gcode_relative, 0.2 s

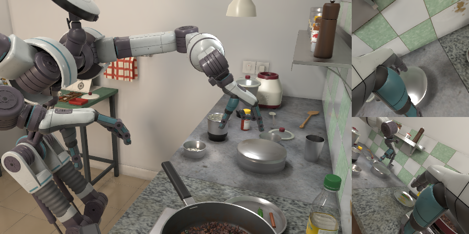R 402 -503 1137, 43 18 -88, 81 34 47, 119, tips 21 -14 152, 30 130 154, 6 130 155. L 788 -114 1073, 0 0 -100, -100 0 0, 85, tips 21 14 152, 22 -129 153, 8 -55 93. Base. Camera 701 -1210 1523, -13 92 -36, 99 15 1

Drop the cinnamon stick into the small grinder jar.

T2 G91 G1 X0.0 Y0.0 Z0.0 A0.0 B0.0 C0.0 S85.6
M100 (base) 10.0 -31.7 0.7
